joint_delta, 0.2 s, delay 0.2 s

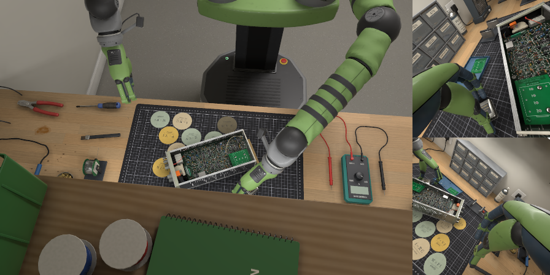R joints 56 20 47 110 -39 21 -3, 610 -395 225, 0 0 -100, 98 22 0, 32, tips 15 17 147, 23 65 144, 6 65 144. L joints 6 78 39 57 -59 34 -10, 814 -18 23, -1 1 -100, -70 72 2, 52, tips 15 -7 146, 23 -74 144, 6 -75 144. Torso joints 535. Camera 1134 -72 1027, -43 -9 -90, -11 99 -5

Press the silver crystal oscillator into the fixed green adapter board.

R500500500500500500500501t500500500i500500500m501501500 L500502500498500499499482t500489501i500512500m500512500
